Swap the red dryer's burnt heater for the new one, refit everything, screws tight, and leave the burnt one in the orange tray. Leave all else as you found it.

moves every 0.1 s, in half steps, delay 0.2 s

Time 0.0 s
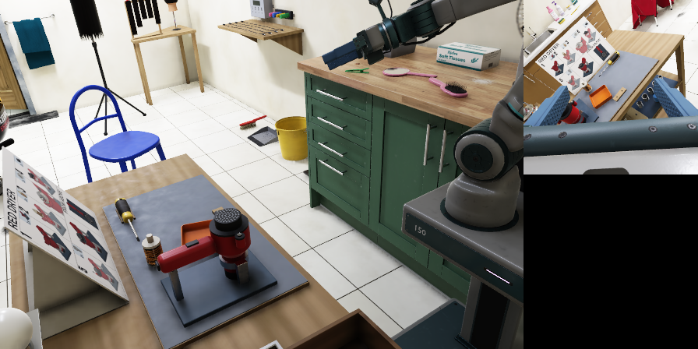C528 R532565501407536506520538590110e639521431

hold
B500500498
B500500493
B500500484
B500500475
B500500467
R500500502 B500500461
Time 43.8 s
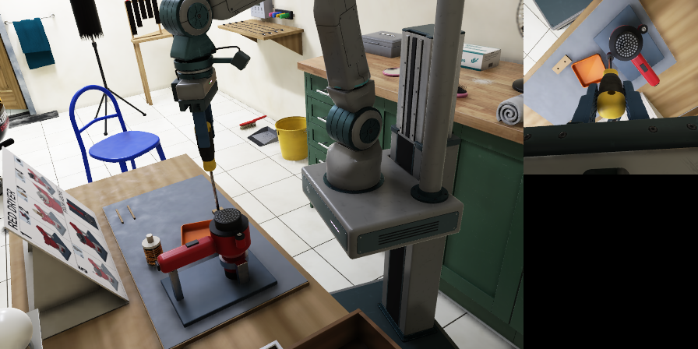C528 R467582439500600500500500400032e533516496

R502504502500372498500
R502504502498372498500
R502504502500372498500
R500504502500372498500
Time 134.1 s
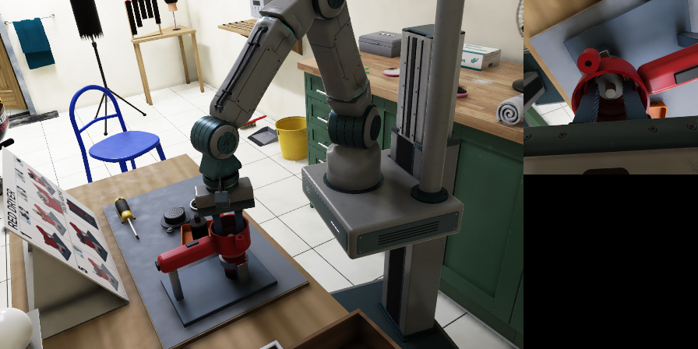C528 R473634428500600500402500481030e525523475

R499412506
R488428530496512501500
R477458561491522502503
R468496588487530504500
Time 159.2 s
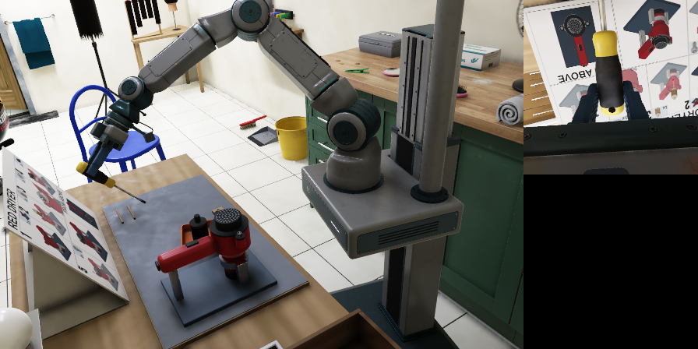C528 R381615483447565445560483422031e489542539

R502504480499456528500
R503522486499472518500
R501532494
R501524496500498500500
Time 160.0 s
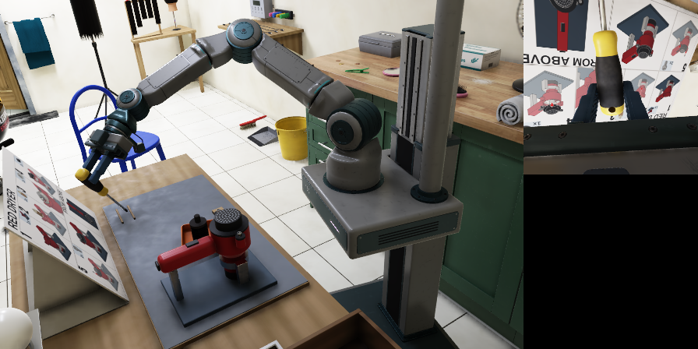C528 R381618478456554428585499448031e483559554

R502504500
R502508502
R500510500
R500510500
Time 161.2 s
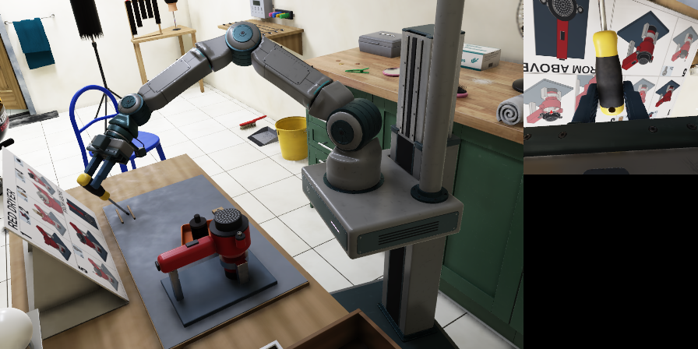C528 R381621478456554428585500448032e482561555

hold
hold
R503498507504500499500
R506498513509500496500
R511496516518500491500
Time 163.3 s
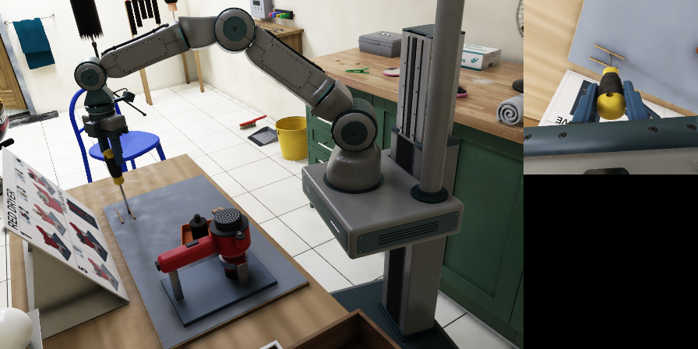C528 R393617498499600499585500448032e480546517

hold
R500480498500498500490
R503452496500496500500
R517430483498484500500
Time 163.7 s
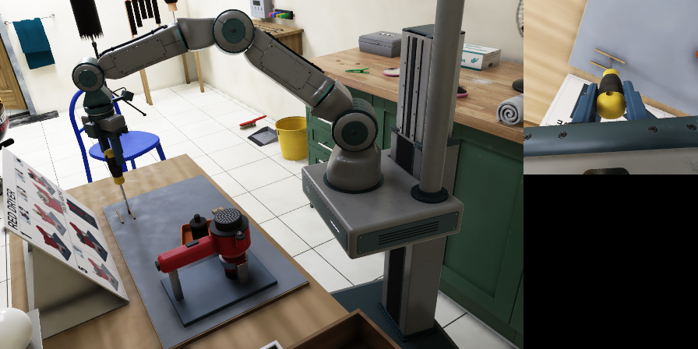C528 R393617499500600500585500448032e479546515

R534428470498470500500
R556442451500452500500
R572456440500440500500
R579464433500434498500
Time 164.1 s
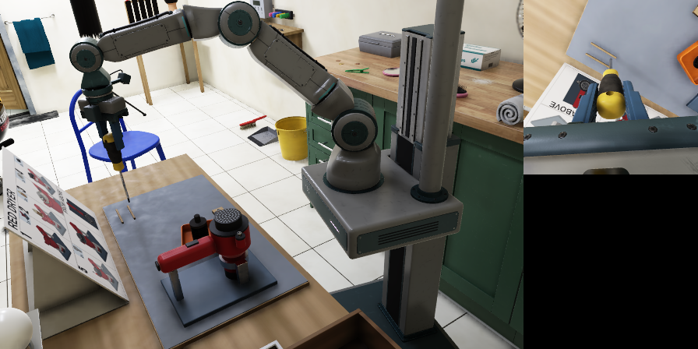C528 R398604495500600500592500461031e483542514

R581466436498432498500
R579466435498432498500
R579466435500432500500
R579466433500434498500
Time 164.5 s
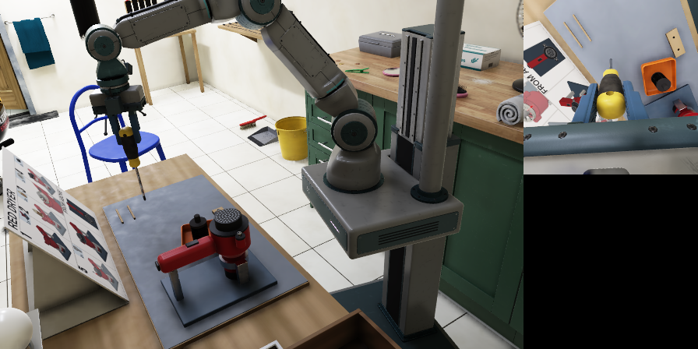C528 R415597481500600500600500508031e495532513

R581466434500434498500
R581464436498432498500
R579464435498432500500e546478494
R579466435500434500500e542482494
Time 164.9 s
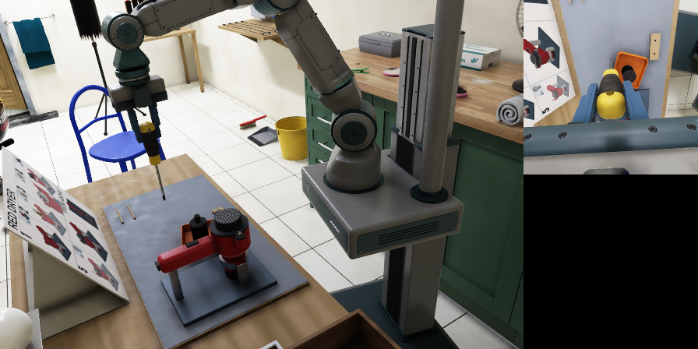C528 R431590468500600501584500554031e506524511

R579466435500434500500
R579464433500432498500
R579466435500434498500
R574468439500438498500
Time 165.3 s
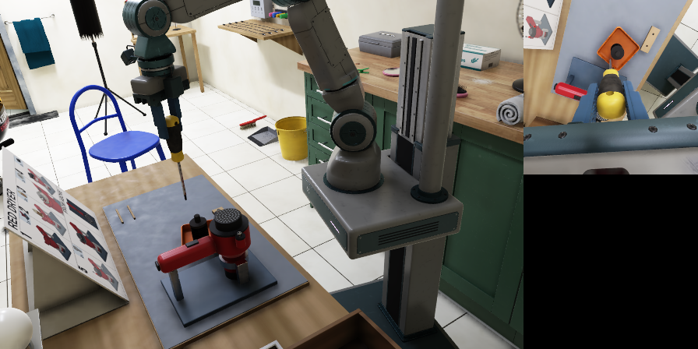C528 R450581452500600501544500590031e518519508

R569470446500442500500
R553476457498454500500
R536486470498470498500
R517492485500486498500
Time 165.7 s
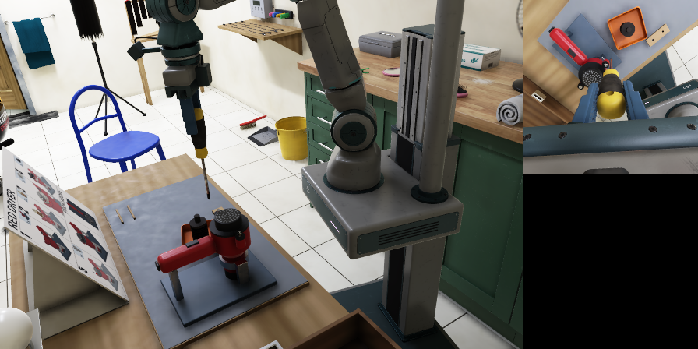C528 R464576441500600501504499600031e524517506

R505496495500494500500
hold
hold
R498520500
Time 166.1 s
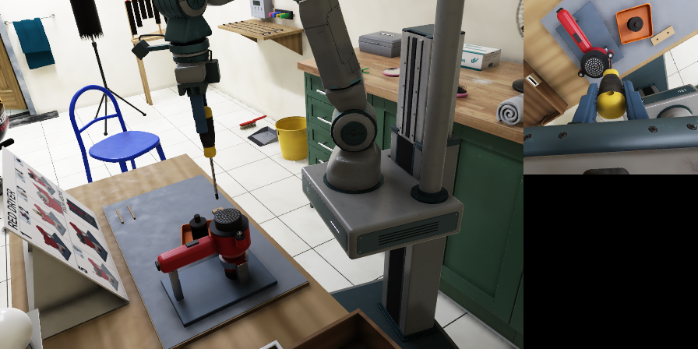C528 R466575439500600501497499600031e524517505

R498538498
R498540500
R500528500500508500500
R502516500498550500500
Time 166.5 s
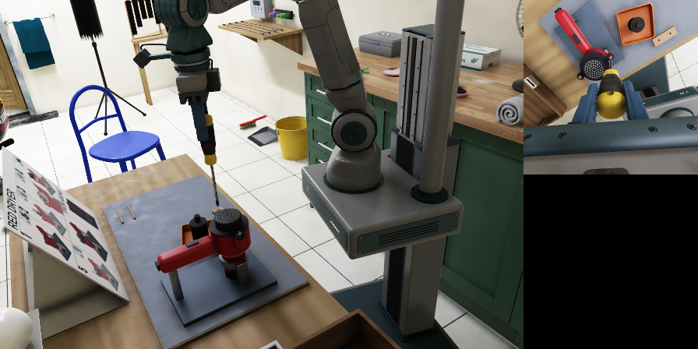C528 R466580439500600501497499600031e523518505

R502508502500596502500
R502508500500622500500
R502506500500626500500
R502506500498626500500
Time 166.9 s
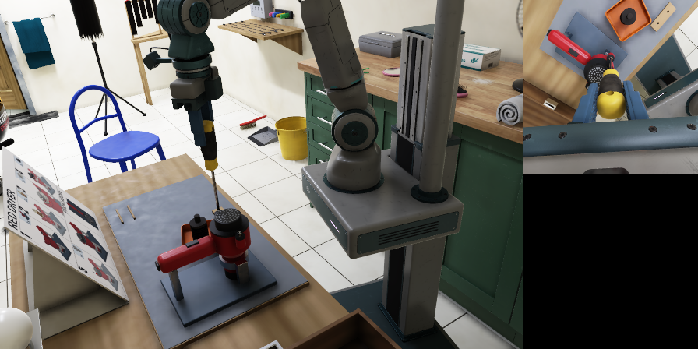C528 R466582439500600501541500591031e525517504

R502506500498626500500
R504508499498628500500
R502508498500628500500
R503508496500626500500
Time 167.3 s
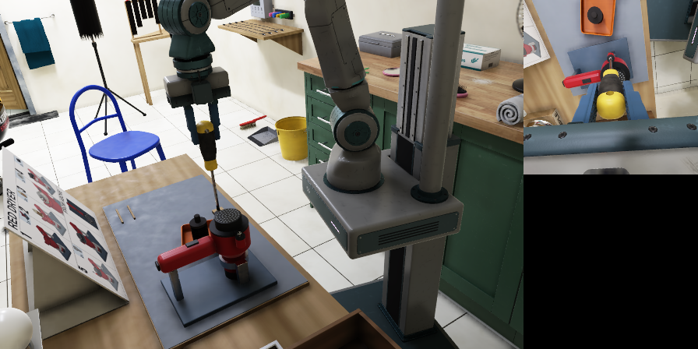C528 R467582440500600500597500525031e527517502

R503508496498626500500
R503508496498626502500
R501508496498628502500
R499508496498628500500
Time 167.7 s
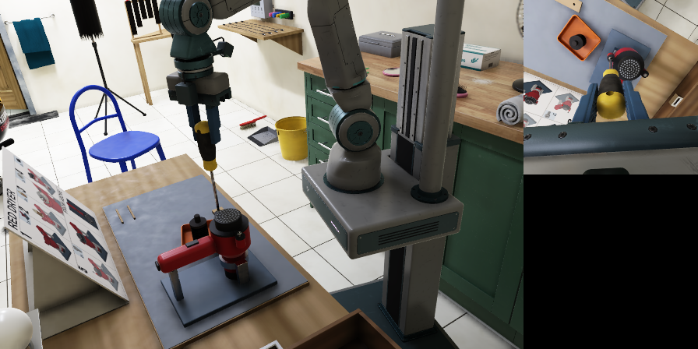C528 R467582439500600500573501431031e530516500

R499508496498626500500
R499508496498626502500
R499508496500626502500
R497508495498628502500
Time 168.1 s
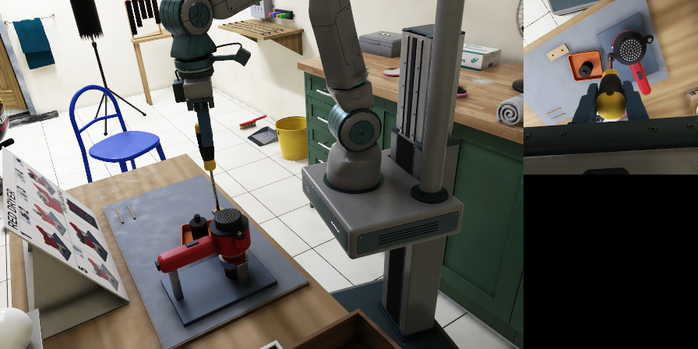C528 R467582439500600500503500400031e530516500

R496508497498628500500
R496508497498626502500
R496508497500626502500e496500501
R496508497500626502500
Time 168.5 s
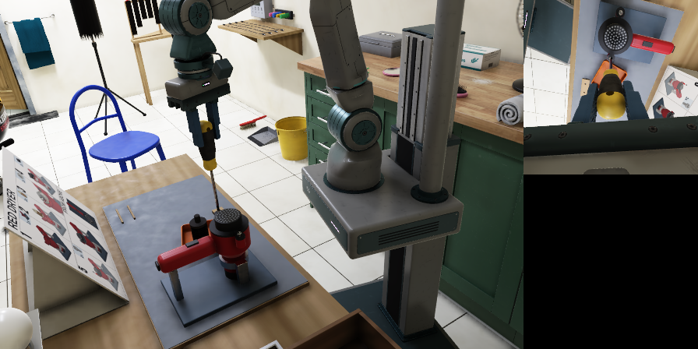C528 R467582438500600500423500436031e530516498

R496508499498620500500
R498508500498578500500
hold
R498508500500506500500
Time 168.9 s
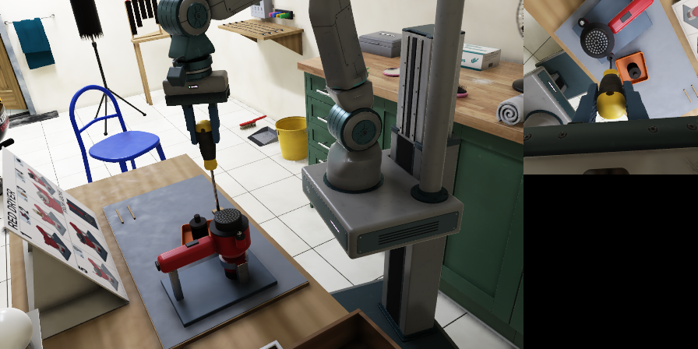C528 R467582438500600500401500515031e530516498

hold
hold
R500498500
R500490500500492500500
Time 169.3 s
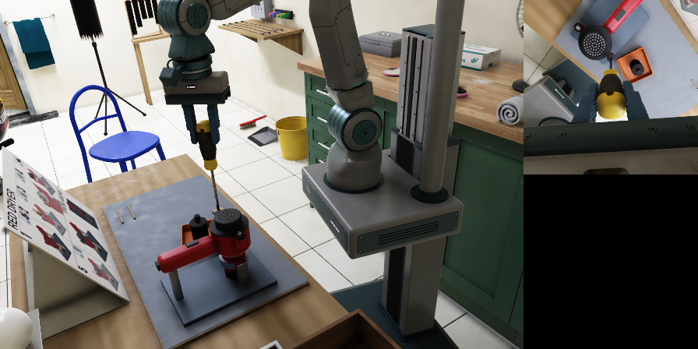C528 R467582438500600500402500521031e530516498

R500490500500450500500
R502494500498404500500
R502498500500380500500
R502498500500376498500
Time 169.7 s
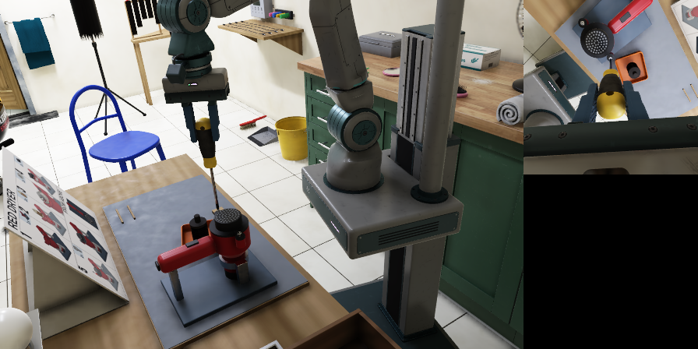C528 R467580438500600500401500487031e530516498

R502498500500376498500
R502500502500376498500
R504500503500374500500
R502500502500374500500
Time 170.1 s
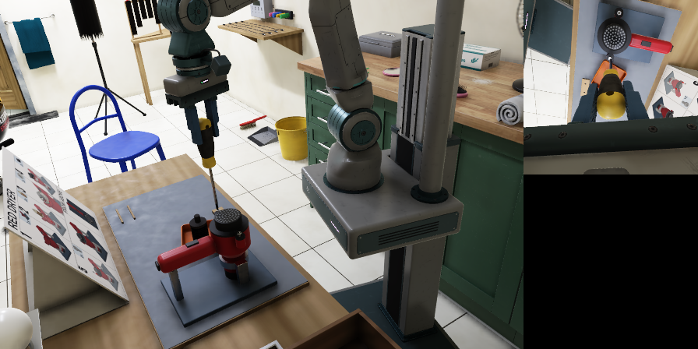C528 R467580438500600500448500415031e530516499

R500500502500374498500
R499500504500374498500
R500500502500374500500
R499498504500376500500e494500509
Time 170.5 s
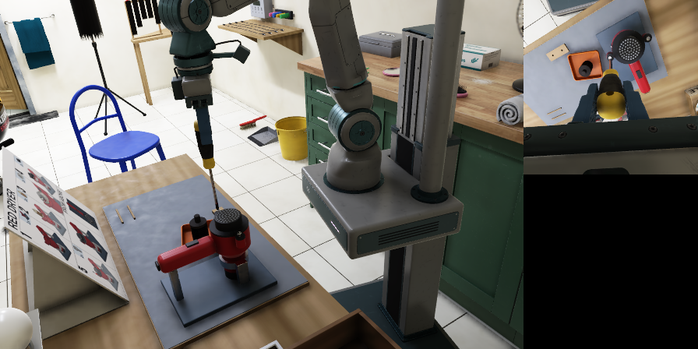C528 R467580439501600500535500406031e530516500

R500498502500374500500
R497500504500374498500
R500500502500374500500
R498500500500376500500
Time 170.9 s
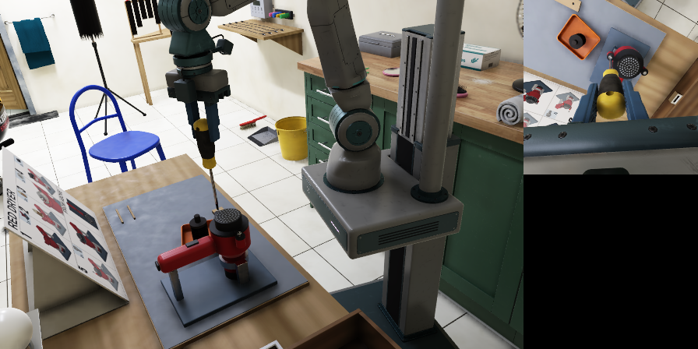C528 R467580439500600500591500458031e529516501

R498500500500376500500
R498500500500374500500
R498498500500374500500e486504512
R498498500500374500500
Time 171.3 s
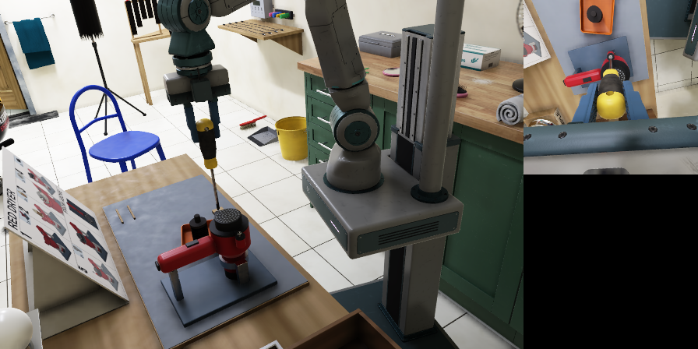C528 R467580439500600500584500555031e528516502

R496500499500374500500
R498502498500382500500
R500508498500424500500
R500514500500478500500
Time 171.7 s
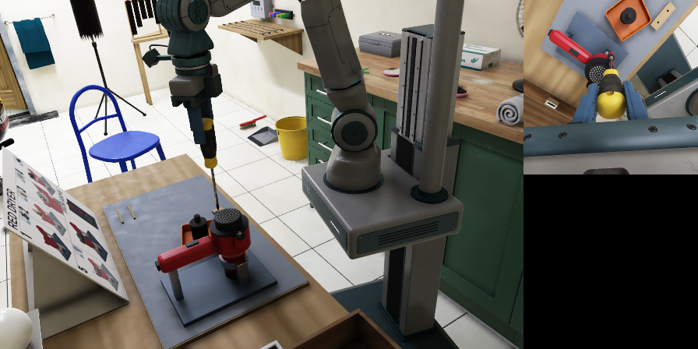C528 R466581439500600500511500599031e524517505

R502512502500546500500
R502508500498596500500
R502508500498622500500
R502508500500626500500
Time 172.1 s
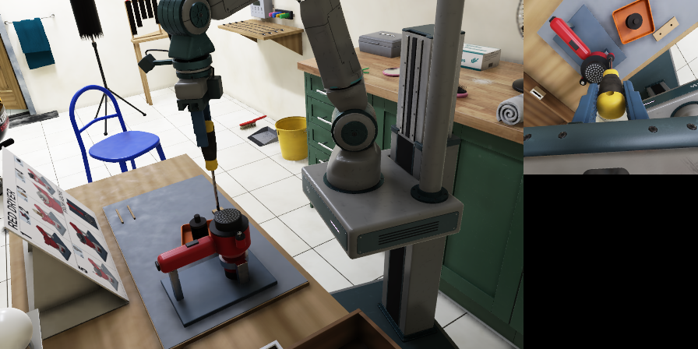C528 R466582439499600500531500595031e525517504

R502508498498628500500
R502508498498628500500
R502508498498628500500
R502508498498628500500
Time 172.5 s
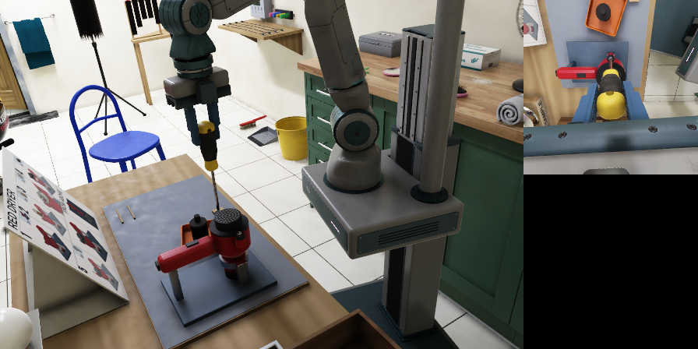C528 R467582439499600500589500546031e527517502

R502508498498628500500
R501508496498628500500
R501508496498628500500
R501508496498628500500
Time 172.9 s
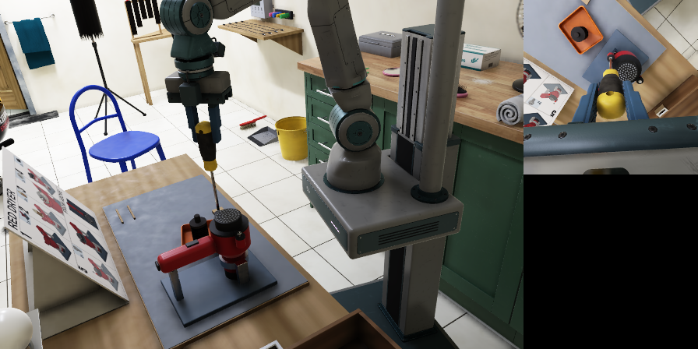C528 R467582439500600500591500459031e529516501

R501508496498628502500
R501508496498628502500
R499508496498628500500
R497508495498628500500
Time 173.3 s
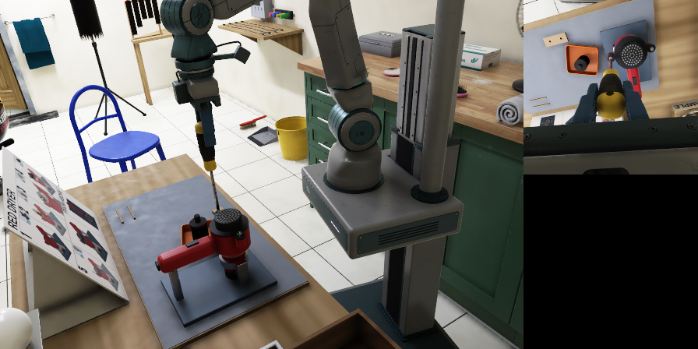C528 R468582439500600501514501401031e530516500

R497508495498628500500
R498508498498626502500
R498508498498626502500
R496508497498628502500
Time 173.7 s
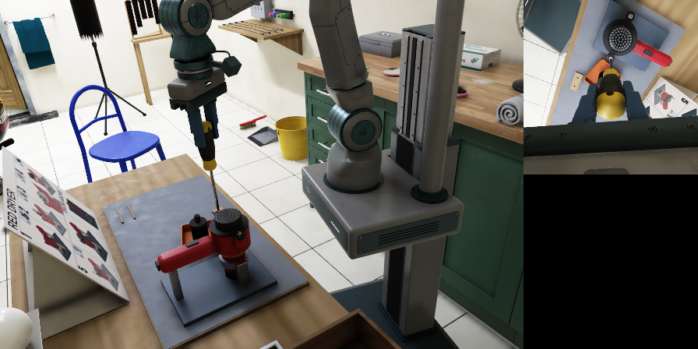C528 R467582438500600501440501420031e530516499

R496508499500628500500
R496508499498620500500
R498508500498578502500
R500508500500532502500
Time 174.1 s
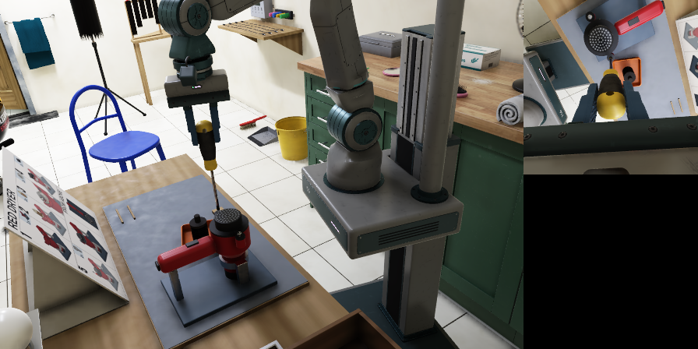C528 R467582438500600500400500497031e531516498

R498508498500508500500
hold
hold
R500498500
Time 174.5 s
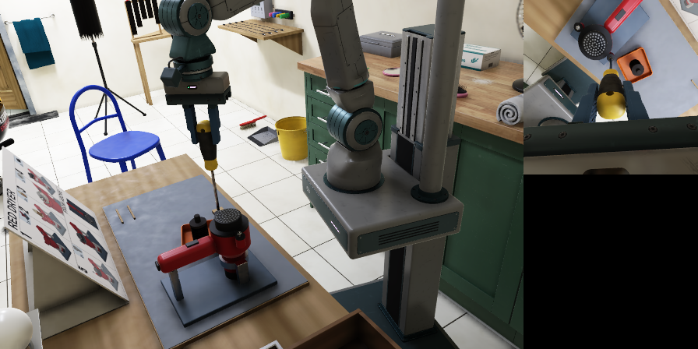C528 R467582438500600500402500520031e531516497

R500490500498492500500
R500490500498452500500e497498508
R502494500500406500500
R500498502500380500500
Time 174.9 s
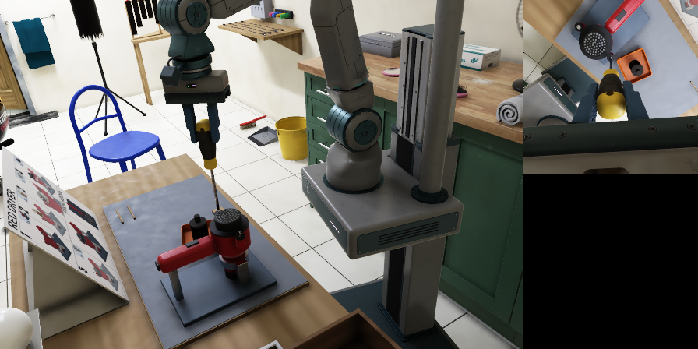C528 R467581438500600500401500515031e531516498

R502500500500374498500
R502500500500374498500
R502500500500376500500
R502498502500376500500
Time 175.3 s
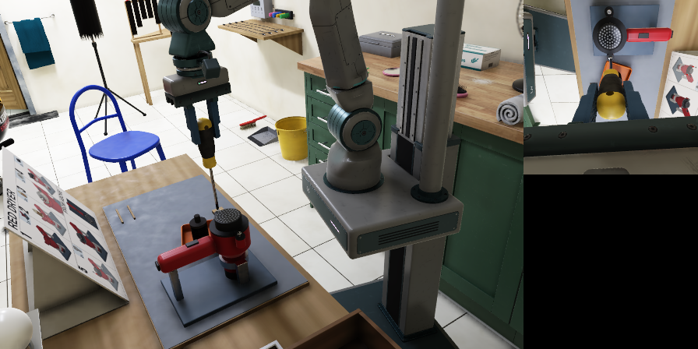C528 R467581438500600500423500436031e530516499

R502498502500374500500
R500500502500374498500
R500500502500374498500
R500500502500374500500
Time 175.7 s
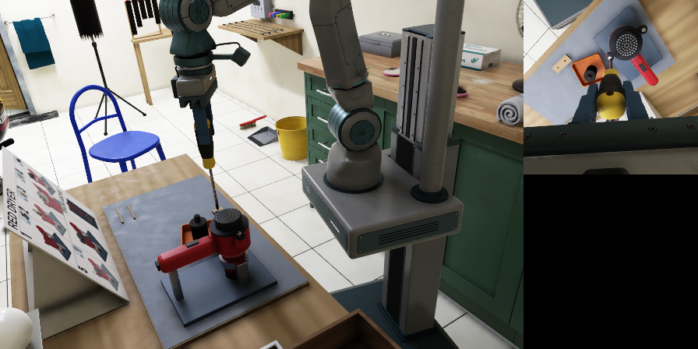C528 R467581439500600500513500401031e530516500

R499500504500374500500
R500500502500374500500
R500500502500376500500e490502510
R500498502500376500500
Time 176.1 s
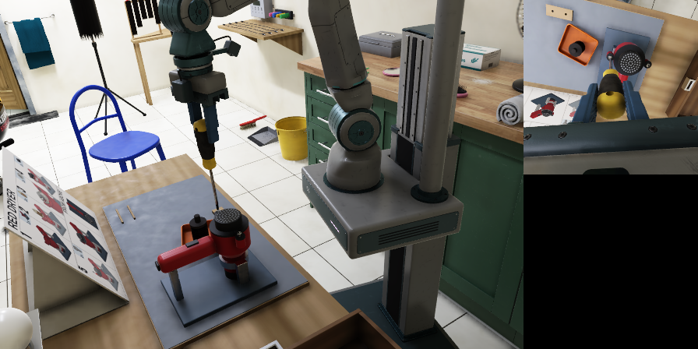C528 R467581439500600500586500448031e529516500

R497498504500374500500
R498500500500374500500
R498500498500374500500
R498500500500374500500
